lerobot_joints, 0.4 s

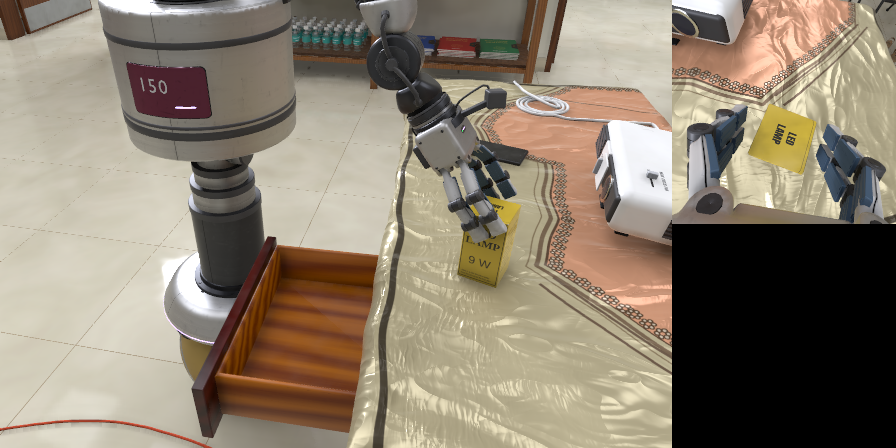R joints -61 65 100 -29 -24 -168, 278 555 820, 11 61 -79, 98 -18 0, 95. Torso joints 129. Camera 975 478 1237, -81 -18 -55, -22 98 -1
{"j1.pos": -61.1, "j2.pos": 65.0, "j3.pos": 100.1, "j4.pos": -28.9, "j5.pos": -24.4, "j6.pos": -168.1, "grip.pos": 79, "t1.pos": 128.8}

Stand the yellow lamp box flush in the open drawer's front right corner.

{"j1.pos": -61.2, "j2.pos": 65.1, "j3.pos": 100.1, "j4.pos": -28.8, "j5.pos": -24.4, "j6.pos": -168.2, "grip.pos": 48, "t1.pos": 128.9}
